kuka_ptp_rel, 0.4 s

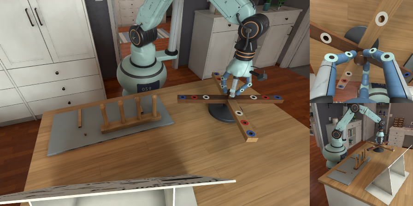R joints -27 24 91 -5 56 141, 456 234 111, 1 0 -100, -36 -93 0, 27, tips 0 -22 145, 18 1 143, -10 22 144. Torso joints 235. Base. Camera 896 -249 515, -74 25 -63, 32 95 0

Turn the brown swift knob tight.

PTP_REL {A1 0.07, A2 0.06, A3 -0.08, A4 0.05, A5 0.04, A6 -0.10}
GRIP(45.2)
SET_thumb({thumb_x 0.0, thumb_y -9.2, thumb_z 1.6})
SET_index({index_x 11.8, index_y 14.5, index_z 2.8})
SET_middle({middle_x -13.3, middle_y -3.6, middle_z 2.0})
